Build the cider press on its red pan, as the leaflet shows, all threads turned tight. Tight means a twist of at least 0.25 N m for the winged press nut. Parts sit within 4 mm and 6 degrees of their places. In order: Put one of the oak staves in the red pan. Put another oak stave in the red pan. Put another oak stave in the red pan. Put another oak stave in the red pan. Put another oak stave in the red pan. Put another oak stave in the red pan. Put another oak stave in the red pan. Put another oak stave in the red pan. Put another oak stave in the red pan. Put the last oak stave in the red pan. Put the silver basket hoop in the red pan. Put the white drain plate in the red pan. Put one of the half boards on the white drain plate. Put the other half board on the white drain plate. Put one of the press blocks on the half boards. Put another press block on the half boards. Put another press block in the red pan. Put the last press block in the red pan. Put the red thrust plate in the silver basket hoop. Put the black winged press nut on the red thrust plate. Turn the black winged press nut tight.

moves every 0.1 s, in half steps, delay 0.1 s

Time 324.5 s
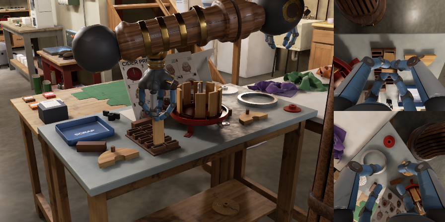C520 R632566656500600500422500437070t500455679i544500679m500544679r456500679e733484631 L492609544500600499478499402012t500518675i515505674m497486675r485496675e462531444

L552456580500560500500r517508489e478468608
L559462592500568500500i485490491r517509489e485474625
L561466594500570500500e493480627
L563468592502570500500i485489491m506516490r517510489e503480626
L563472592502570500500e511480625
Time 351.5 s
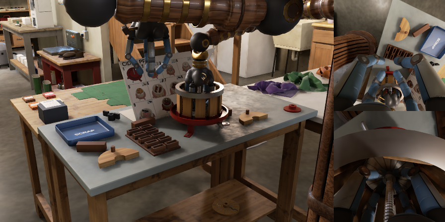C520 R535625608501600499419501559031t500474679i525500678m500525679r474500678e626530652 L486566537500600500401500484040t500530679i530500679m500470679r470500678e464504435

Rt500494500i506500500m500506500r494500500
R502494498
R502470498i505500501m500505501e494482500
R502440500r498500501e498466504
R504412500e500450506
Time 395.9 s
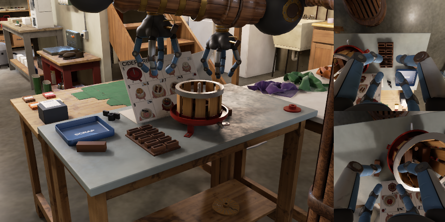C520 R561592627499600500405499531068t500456679i544500679m500544679r456500679e660512660 L492566542500600500481500402056t500538678i538500679m500462678r462501678e462498443

R534582576500512500500e540546497
R524598558502510500500e524552496
R517608539502508500500e508558495
R510608523502506500500
R505590512
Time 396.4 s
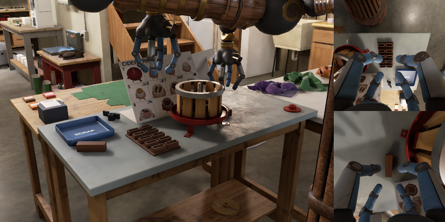C520 R569616646500600499409500541068t500456679i544500678m500544679r456500679e671524659 L492566543500600500481500402056t500538678i538500679m500462678r462501678e462498443

R502566502502502500500
R502536498
R502510498
hold
hold
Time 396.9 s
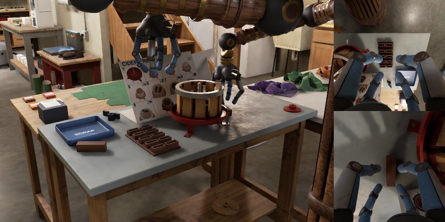C520 R570632648500600499410501543068t500456679i544500679m500544679r456500679e671534658 L492566543500600500481500402056t500538678i538500679m500462678r462501678e462498443

hold
hold
R500498498
R498498498
R498498498
hold
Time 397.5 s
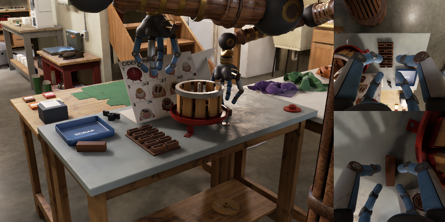C520 R569631648500600500410500543068t500456679i544500679m500544679r456500679e670534658 L492566543500600500481500402056t500538678i538500679m500462678r462501678e462498443

hold
R504506498
R506516498500502502500e500508498
R506530498e496516496
R504538500t500503500i498500500m500498500r504500500e492518497
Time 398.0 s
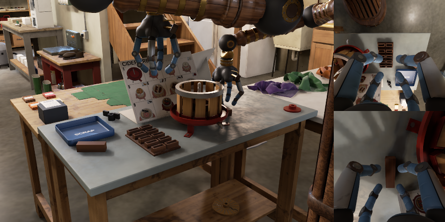C520 R570634648500600500410500543068t500456679i544500679m500544679r456500679e670534657 L492566542500600500481500402056t500538678i538500679m500462678r462501678e462498443

R502526500t500509500i492500500m500492500r509500500e492518497
Rt500512500i489500500m500488500r513500500e496508498
Rt500513500i489500500m500488500r513500500
R504498498t500506500i489500500m500489500r506500499
Rt500501499i498499499m500498499
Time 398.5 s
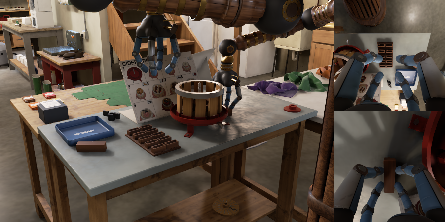C520 R570639648499600500410500543047t500468680i535501679m500535680r467499680e670537657 L492566543500600500481500402056t500538678i538500679m500462678r462501678e462497443

Rt500503497i494498497m499494496r507502496
Rt500506496i493497495m499493495r510503495
R502496500t500506497m498493496
R502478500
R500456498502498500500m497493497r507503497
